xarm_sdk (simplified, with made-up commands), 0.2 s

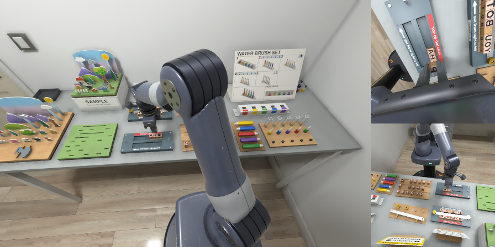R 463 269 96, 0 -1 -100, 100 0 0, 19. Base. Camera 16 149 685, 62 -5 -78, -7 -100 0
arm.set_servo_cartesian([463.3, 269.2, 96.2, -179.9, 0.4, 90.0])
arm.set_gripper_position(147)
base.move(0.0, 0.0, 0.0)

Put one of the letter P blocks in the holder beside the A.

arm.set_servo_cartesian([463.0, 313.4, 85.3, -179.9, 0.0, 89.5])
arm.set_gripper_position(0)
